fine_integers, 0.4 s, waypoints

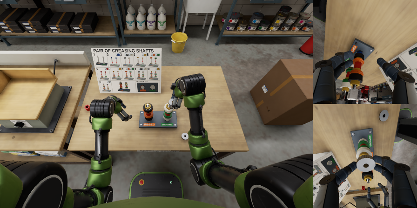R 497 -89 239, -1 21 -98, -100 5 3, 35, tips 0 -25 144, 12 26 146, -12 28 146. L 471 169 171, 15 -33 -93, 90 43 -1, 57, tips 0 38 146, 12 -36 147, -12 -36 147. Base. Head 0 58. Camera 102 1 857, 52 0 -85, 0 -100 0
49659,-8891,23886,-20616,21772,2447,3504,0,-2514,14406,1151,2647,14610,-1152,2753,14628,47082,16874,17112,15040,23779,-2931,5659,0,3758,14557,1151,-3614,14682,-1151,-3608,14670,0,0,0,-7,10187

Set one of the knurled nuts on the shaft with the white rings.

49964,-7116,23656,-20976,21384,2570,2038,0,-690,13751,1151,1242,14214,-1152,1142,14219,47065,16866,17118,15038,23771,-2939,5683,0,3795,14560,1151,-3648,14686,-1151,-3616,14677,-1,-9,-1,1,10186
